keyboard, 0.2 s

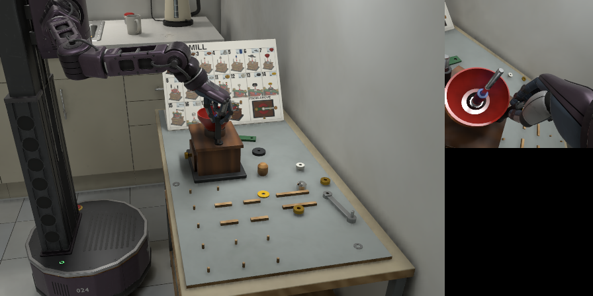R -13 470 1068, 1 100 4, 100 -1 2, 7, tips 13 29 104, 20 47 105, 4 50 105, -8 36 47, -18 35 43. Base. Camera 656, 0 46 89, 100 0 0

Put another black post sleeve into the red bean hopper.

> f4 w1 x7
